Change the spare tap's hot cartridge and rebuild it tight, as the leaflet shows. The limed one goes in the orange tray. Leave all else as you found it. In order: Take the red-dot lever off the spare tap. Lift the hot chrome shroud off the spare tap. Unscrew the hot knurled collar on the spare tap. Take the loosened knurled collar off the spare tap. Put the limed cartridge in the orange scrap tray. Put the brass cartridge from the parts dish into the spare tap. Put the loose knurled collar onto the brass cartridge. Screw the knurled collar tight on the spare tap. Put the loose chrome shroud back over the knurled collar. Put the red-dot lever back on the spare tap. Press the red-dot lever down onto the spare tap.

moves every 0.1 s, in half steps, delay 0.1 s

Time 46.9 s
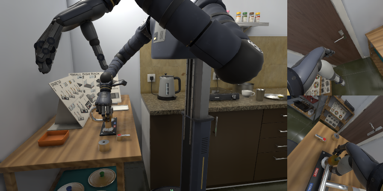C513 R452583463501600501493501400041t515519624i524575626m506575625r490541565l478540559e459508561 L466509341500600500593500537096t515512623i521394624m504394625r487393622l472396602e553509342

R501500497501594502500
R499498498501606502500
R499498498502612504500
R499498498502614504500
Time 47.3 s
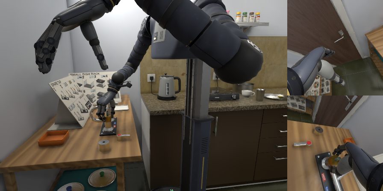C513 R452583463501600500430501429041t515519624i524575626m506575625r490541565l478540559e477523561 L466509341500600500593500537096t515512623i521394624m504394625r487393622l472396602e553509342

R499498498501614502500
R500500500501614502500e585568390
R500500500503612501500
R500500500503612501500
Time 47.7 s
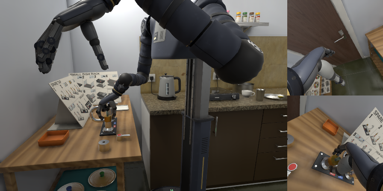C513 R452583462501600499400501503041t515519624i524575626m506575625r490541565l478540559e497539544 L466509341500600500593500537096t515512623i521394624m504394625r487393622l472396602e553509342

R502498499503614501500e548528365
R504498498503612501500
R501498497504580500500
R502500499502536499500
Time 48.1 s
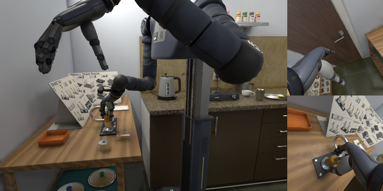C513 R452583462500600499432501573041t515519624i524575626m506575625r490541565l478540559e508546517 L466509341500600500593500537096t515512623i521394624m504394625r487393622l472396602e553509342

hold
R501498502t500502500i500497499m500499500
Rt500505500i500493499m500495500
Ri500494500
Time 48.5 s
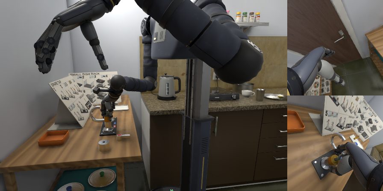C513 R452583463500600499438500578039t515520624i524573625m506574625r490541565l478540559e509546511 L466509341500600500593500537096t515512623i521394624m504394625r487393622l472396602e553509342

Rt500504500i500496500m500495500
Rt499500500i500499500m500499500
Rt500508499i499495499m500496499r500500499l501500499
Rt502517496i499491498m500492497r500500497l501500497
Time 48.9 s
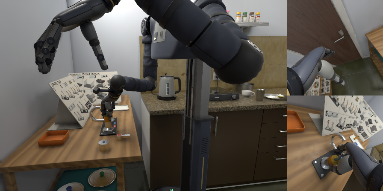C513 R452582462500600500438500578033t515522624i524570626m506571626r490541565l478540559e509546511 L466509341500600500593500537096t515512623i521394624m504394625r487393622l472396602e553509342

Rt502523494i499489497m499489496
Rt502521494r500500497l500500498
Rt502522493i498487497m500488496r500500497l500500498
Rt502522494m500488496l500500498
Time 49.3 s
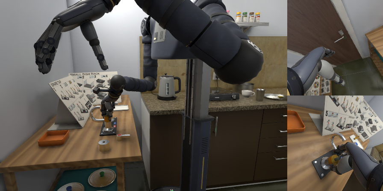C513 R452583462500600500438500578030t515525624i524569625m506570625r490541562l479540556e509546511 L466509341500600500593500537096t515512623i521394624m504394625r487393622l472396602e553509342

Rr500500497l501501498
hold
Rr499501497l500501498
R500500500500468500500
R500500500500424500500e478498588
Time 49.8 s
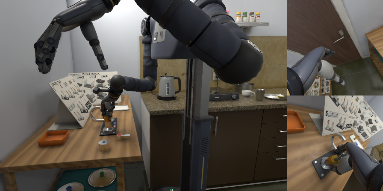C513 R452582462500600500436500577030t515525624i524569625m506570625r490541558l479541553e509546511 L466509341500600500593500537096t515512623i521394624m504394625r487393622l472396602e553509342

R501500502500396500500r500501499l500501498
R501500502500388500500t501521494i499489497e453476630
R500500500500388500500m500489497r500501499
R500500500500388500500t501522494i498488497r500501499e428446624
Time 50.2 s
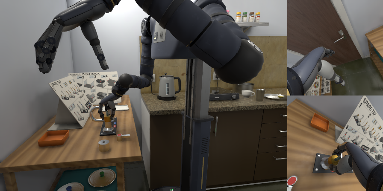C513 R452582462500600501401500513030t516524624i524569625m506569625r490542556l478542551e503543533 L466509341500600500593500537096t515512623i521394624m504394625r487393622l472396602e553509342

R500500500497388499500t501522493
R500500500497388499500m500489496
R500500500499388498500
R500502500499388498500e392408552
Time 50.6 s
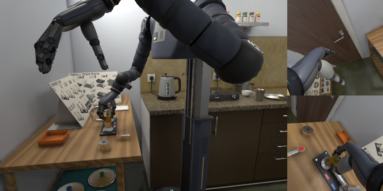C513 R452582462500600501423500436029t516525624i523569625m506569625r490543556l478542551e486530556 L466509341500600500593500537096t515512623i521394624m504394625r487393622l472396602e553509342

R500502500499396498500
R500500500499406498500
R500500500499414498500
R500500500499418498500
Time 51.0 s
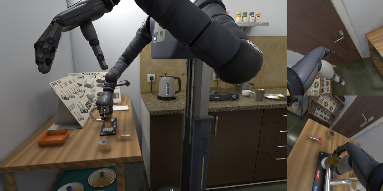C513 R452582462499600501486501401029t515524624i523568625m506569625r490543556l478542551e465513562 L466509341500600500593500537096t515512623i521394624m504394625r487393622l472396602e553509342

R498500501499420498500
R497502499499418498500
R497500499499412498500
R499500498499408498500
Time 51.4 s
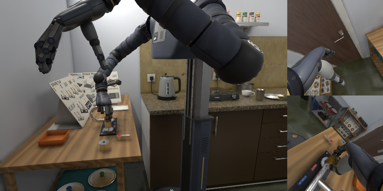C513 R452582463499600500544500410030t516524624i523568625m506568625r490543556l478542551e451503556 L466509341500600500593500537096t515512623i521394624m504394625r487393622l472396602e553509342

R499500498500400500500t499523494i499489497e462504423
R499500498502392499500
R501500497502386499500
R501500497502386499500e472498397
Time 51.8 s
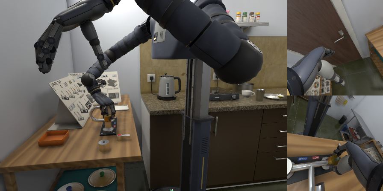C513 R452582463500600500593500464030t516524624i524568625m506569625r490543556l478542551e444503541 L466509341500600500593500537096t515512623i521394624m504394625r487393622l472396602e553509342

R501500497502386499500
R501500497500386500500
R501500497500388500500e484484409
R501500497503392501500t499519495i499491498m500492498
